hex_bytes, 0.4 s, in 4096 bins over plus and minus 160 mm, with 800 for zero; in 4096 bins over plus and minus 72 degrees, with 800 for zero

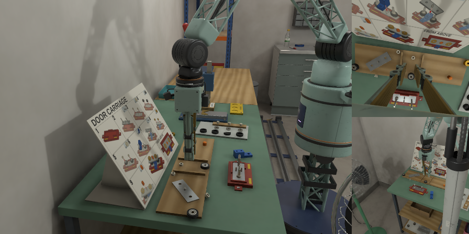R 47 463 864, 2 100 0, 20 0 98, 31. Base. Camera 1338, 0 36 93, 100 1 0

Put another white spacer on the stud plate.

95D85B8F77FB7FD7FFD35800800800
